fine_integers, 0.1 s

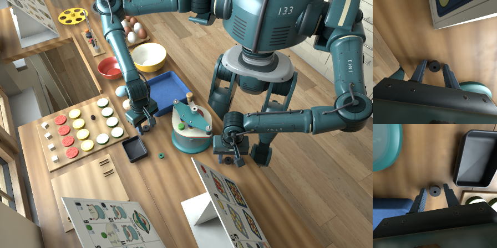R 418 -309 15, 0 0 -100, 92 -38 0, 42. L 435 22 15, 0 0 -100, 34 -94 -1, 42. Base. Camera 921 92 869, -54 -25 -80, -38 92 -3
41760,-30906,1549,26099,17452,-33,4235,43528,2185,1476,-30892,-5435,52,4167,0,0,0

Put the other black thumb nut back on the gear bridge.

41747,-31002,1547,26102,17442,-25,2335,43523,2185,1504,-30893,-5431,51,2367,1,0,0
